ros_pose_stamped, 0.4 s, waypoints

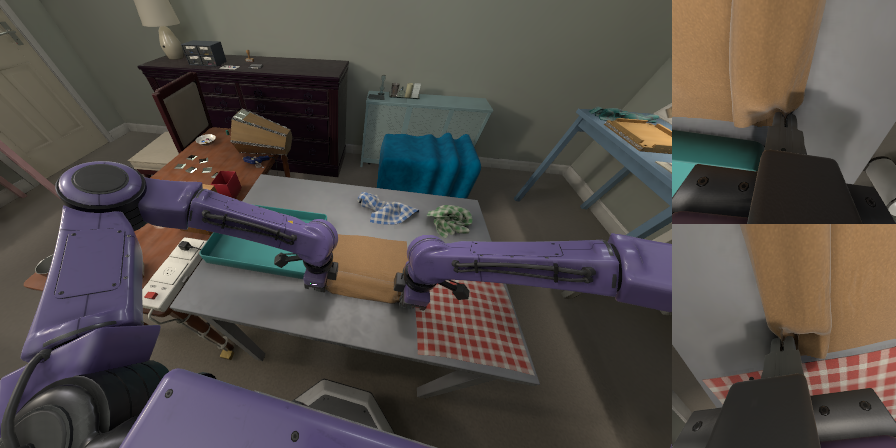R 399 -104 14, 0 0 -100, 100 3 0, 2. L 390 125 14, 0 0 -100, -100 -4 0, 2. Base. Camera 125 18 591, 65 15 -75, 23 -97 0
right_pose: {position: {x: 0.3991, y: -0.1041, z: 0.0138}, orientation: {x: 0.696, y: 0.718, z: 0.000, w: 0.000}}
right_gripper: {position: 0.0020}
left_pose: {position: {x: 0.3896, y: 0.1250, z: 0.0136}, orientation: {x: -0.720, y: 0.694, z: 0.002, w: 0.002}}
left_gripper: {position: 0.0018}
base: {forward: 0.0000, left: 0.0000, turn_left: 0.000}

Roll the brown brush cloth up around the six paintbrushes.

right_pose: {position: {x: 0.4006, y: -0.1053, z: 0.0188}, orientation: {x: 0.695, y: 0.719, z: -0.001, w: -0.001}}
right_gripper: {position: 0.0000}
left_pose: {position: {x: 0.3916, y: 0.1259, z: 0.0187}, orientation: {x: -0.720, y: 0.694, z: 0.004, w: 0.001}}
left_gripper: {position: 0.0005}
